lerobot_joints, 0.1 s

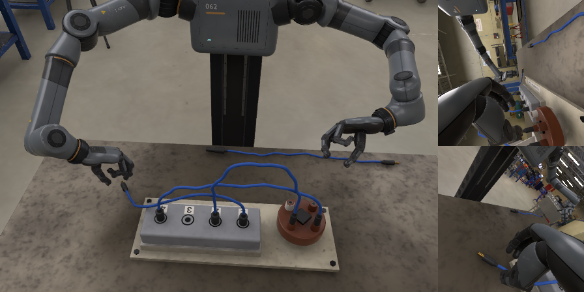R joints 72 62 -100 53 -30 84 41, 573 -289 83, 10 15 -98, -58 81 6, 32, tips 17 22 123, 26 71 125, 6 71 125, -13 40 67. L joints -10 73 10 109 138 -57 -134, 522 311 181, 77 -39 -50, 36 92 -15, 37, tips 16 -20 123, 26 -73 125, 6 -73 125, -13 -40 67. Torso joints 644. Base. Camera 1186 77 856, -70 -8 -71, -11 99 0
{"right_j1.pos": 71.8, "right_j2.pos": 62.0, "right_j3.pos": -99.9, "right_j4.pos": 53.3, "right_j5.pos": -30.1, "right_j6.pos": 83.9, "right_j7.pos": 40.6, "right_grip.pos": 34, "right_thumb_x.pos": 16.6, "right_thumb_y.pos": 22.4, "right_thumb_z.pos": 123.3, "right_index_x.pos": 25.7, "right_index_y.pos": 71.2, "right_index_z.pos": 124.7, "right_middle_x.pos": 5.6, "right_middle_y.pos": 71.4, "right_middle_z.pos": 124.6, "right_ring_x.pos": -13.1, "right_ring_y.pos": 40.2, "right_ring_z.pos": 66.5, "left_j1.pos": -9.6, "left_j2.pos": 72.7, "left_j3.pos": 10.2, "left_j4.pos": 109.1, "left_j5.pos": 138.4, "left_j6.pos": -57.0, "left_j7.pos": -133.7, "left_grip.pos": 39, "left_thumb_x.pos": 16.2, "left_thumb_y.pos": -19.7, "left_thumb_z.pos": 123.1, "left_index_x.pos": 25.9, "left_index_y.pos": -73.4, "left_index_z.pos": 124.6, "left_middle_x.pos": 5.6, "left_middle_y.pos": -73.4, "left_middle_z.pos": 124.9, "left_ring_x.pos": -13.1, "left_ring_y.pos": -40.3, "left_ring_z.pos": 66.7, "t1.pos": 644.2, "forward.pos": 0.0, "left.pos": 0.0, "turn_left.pos": 0.0}

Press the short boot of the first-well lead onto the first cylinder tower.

{"right_j1.pos": 69.6, "right_j2.pos": 60.5, "right_j3.pos": -99.6, "right_j4.pos": 51.6, "right_j5.pos": -29.5, "right_j6.pos": 82.5, "right_j7.pos": 39.1, "right_grip.pos": 34, "right_thumb_x.pos": 16.6, "right_thumb_y.pos": 22.1, "right_thumb_z.pos": 123.4, "right_index_x.pos": 25.4, "right_index_y.pos": 71.4, "right_index_z.pos": 124.8, "right_middle_x.pos": 5.6, "right_middle_y.pos": 71.5, "right_middle_z.pos": 124.6, "right_ring_x.pos": -13.0, "right_ring_y.pos": 40.1, "right_ring_z.pos": 66.3, "left_j1.pos": -9.6, "left_j2.pos": 72.7, "left_j3.pos": 10.2, "left_j4.pos": 109.1, "left_j5.pos": 138.4, "left_j6.pos": -57.0, "left_j7.pos": -133.7, "left_grip.pos": 39, "left_thumb_x.pos": 16.3, "left_thumb_y.pos": -19.7, "left_thumb_z.pos": 123.1, "left_index_x.pos": 25.8, "left_index_y.pos": -73.0, "left_index_z.pos": 124.6, "left_middle_x.pos": 5.6, "left_middle_y.pos": -73.9, "left_middle_z.pos": 125.0, "left_ring_x.pos": -13.3, "left_ring_y.pos": -40.3, "left_ring_z.pos": 66.8, "t1.pos": 644.3, "forward.pos": 0.0, "left.pos": 0.0, "turn_left.pos": 0.0}
